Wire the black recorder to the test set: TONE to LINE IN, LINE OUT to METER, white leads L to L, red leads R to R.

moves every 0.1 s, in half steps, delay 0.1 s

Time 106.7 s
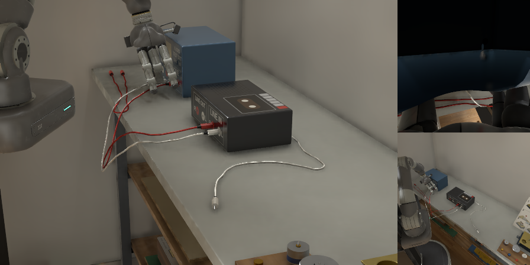C520 R468632716522596484521479405005t500484657i530595676m500512659r470594676e412512655

R511500503
R511498503
R508498503
R507498501
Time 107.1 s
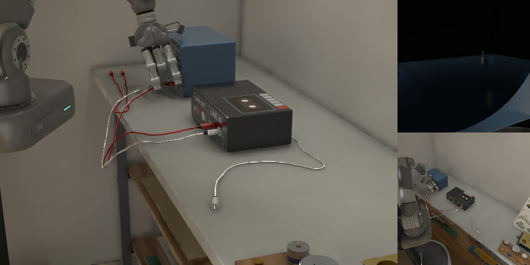C520 R470632717522596484521479405004t500484657i530595676m500512659r470594676e413513656

R509498500
R510498502
hold
hold
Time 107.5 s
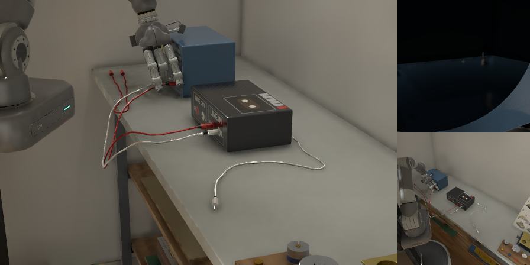C520 R470632717522596484521479405004t500484657i530595676m500512659r470594676e413513656

hold
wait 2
R504498500t500505498m500492496
R502498499t500501500m500499500
R501498497t500498500m500501500
